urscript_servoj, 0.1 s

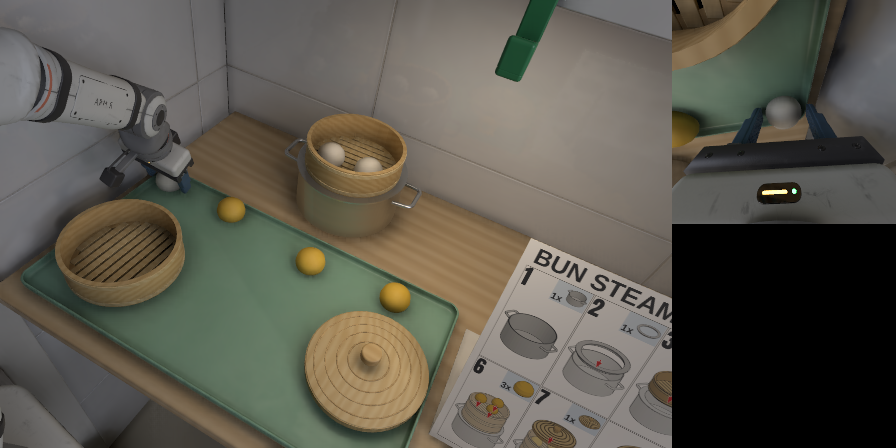R joints -27 17 111 7 29 10, 546 264 826, 32 23 -92, -23 96 16, 62. Torso joints 288. Camera 145 -322 1432, 62 33 -72, 58 -80 13
servoj([-0.4722, 0.2958, 1.9417, 0.1306, 0.5098, 0.1674])
rq_move(110)
set_torso([0.288])

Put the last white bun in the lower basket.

servoj([-0.4722, 0.2958, 1.9407, 0.1301, 0.5111, 0.1681])
rq_move(145)
